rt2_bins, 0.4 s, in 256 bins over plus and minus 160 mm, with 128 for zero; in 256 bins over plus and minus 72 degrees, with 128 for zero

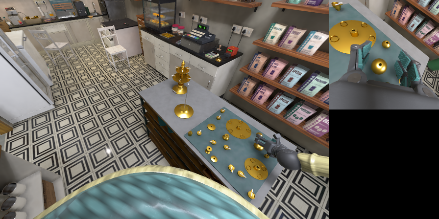R 707 -401 948, 79 0 -62, 1 -100 0, 72. Base. Camera 123 31 1646, 62 26 -74, 39 -92 0

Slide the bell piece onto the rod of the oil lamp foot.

0 128 127 111 128 128 128 91 128 128 128
